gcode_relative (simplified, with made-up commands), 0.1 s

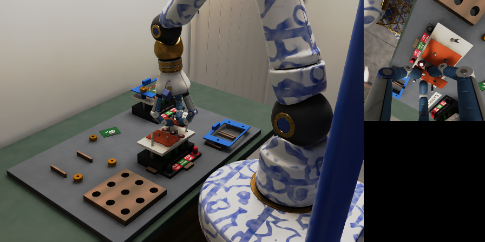R 401 -54 117, -15 0 -99, 99 0 -15, 19, tips 0 -15 131, 17 8 132, -18 8 132. Base. Camera -161 666 630, 53 -70 -48, -79 -61 2

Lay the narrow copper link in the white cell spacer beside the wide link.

G91 G1 X-0.2 Y0.1 Z-2.0 A0.0 B0.0 C0.0 S4.3
